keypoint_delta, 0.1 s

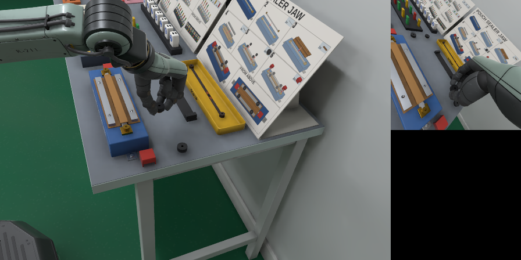R -51 455 570, 1 100 0, 63 0 77, 14, tips 20 40 148, 31 72 149, 8 72 149, -13 52 68. Base. Camera 1361, 5 68 73, 100 -7 0

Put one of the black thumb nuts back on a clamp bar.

R480501501510500509484500494t502522492i498490496m500491496r500499500 B500500500
